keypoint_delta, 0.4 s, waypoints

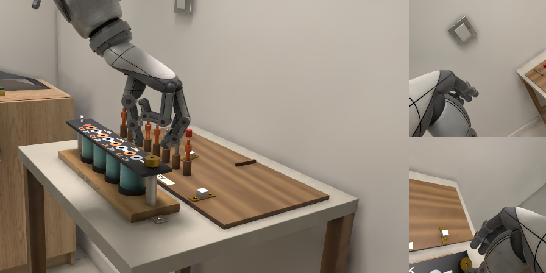R -68 210 703, 0 100 0, 99 0 -16, 29, tips 15 28 134, 25 74 135, 7 74 135, -11 43 71. L -364 38 1231, 0 100 0, -81 0 -59, 104, tips 9 10 133, 25 -112 135, 6 -113 135, -11 -113 131. Base. Camera 343, 2 28 96, 100 -7 0

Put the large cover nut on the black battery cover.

R500498637489500481513499521t499494500i500506500m500506500r500500500 L500500500 B500500500
